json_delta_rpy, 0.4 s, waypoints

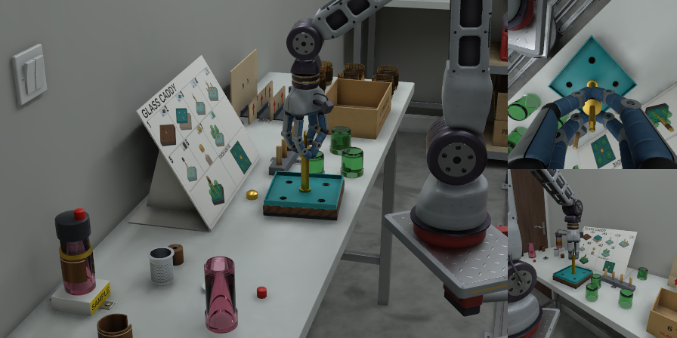R 601 -155 953, 0 0 -100, 96 28 0, 0, tips 19 -6 146, 18 5 146, -18 5 145, -18 -6 146. Base. Camera 1241 1463 1672, -28 -87 -40, -95 31 -2

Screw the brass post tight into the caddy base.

{"arm": {"position": {"x": 0.0, "y": -0.1, "z": 0.2}, "rotation": {"roll": 0.4, "pitch": 0.0, "yaw": -49.3}, "thumb": {"thumb_x": -1.0, "thumb_y": 10.5, "thumb_z": -5.0}, "index": {"index_x": 0.0, "index_y": -15.0, "index_z": -8.5}, "middle": {"middle_x": 0.0, "middle_y": -14.0, "middle_z": -6.5}, "ring": {"ring_x": 0.0, "ring_y": 13.0, "ring_z": -6.5}}, "base": {"forward": 0.1, "left": 0.1, "turn_left": 0.0}}
